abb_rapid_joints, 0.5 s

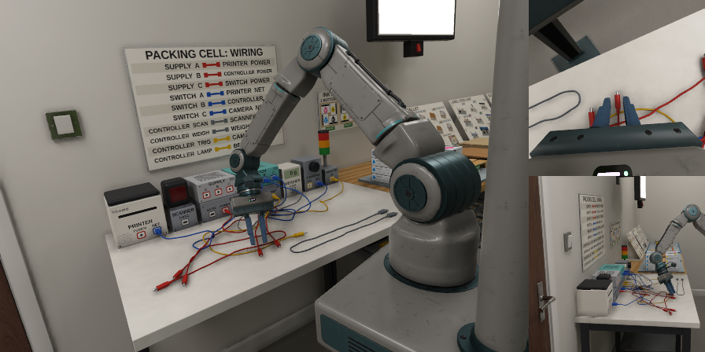R joints 17 41 26 107 0 57 -141, 466 83 42, -40 24 -88, 53 85 0, 22. Torso joints 479. Base. Camera -139 569 415, 73 -64 -25, -68 -73 -10
MoveAbsJ [16.7,41.1,26.2,107.1,0.0,57.3,-141.3], vmax, fine, tool0;
g_MoveTo 21.7;
Set_torso [479.2];
Set_base [0.0,0.0,0.0];

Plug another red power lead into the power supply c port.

MoveAbsJ [16.3,44.3,25.3,107.4,-0.4,53.6,-140.3], vmax, fine, tool0;
Set_base [-0.1,0.0,0.0];
